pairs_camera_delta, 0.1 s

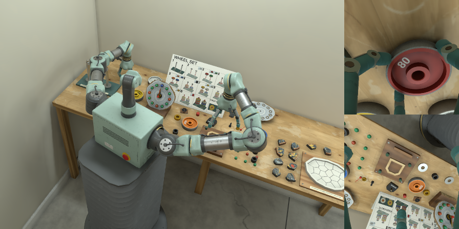R 249 23 1577, -9 71 70, -91 -34 23, 142, tips 0 -82 147, 71 41 147, -71 41 147. L -313 -259 2198, -10 71 70, 18 -68 72, 82, tips 0 61 146, 21 -13 144, -51 -35 146. Base. Camera 1409, 10 -71 -70

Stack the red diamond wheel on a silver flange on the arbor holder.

R: position x=+0 y=+0 z=+0 thumb thumb_x=+0 thumb_y=+0 thumb_z=+0 index index_x=+0 index_y=+0 index_z=+0 | L: position x=+0 y=-2 z=-1 rotation rx=+0.1 ry=+0.1 rz=+0.0 grip=-15 thumb thumb_x=+0 thumb_y=-20 thumb_z=-1 index index_x=-8 index_y=+5 index_z=-3 middle middle_x=+19 middle_y=+22 middle_z=-2 | base forward=+0 left=+0 turn_left=+0.0
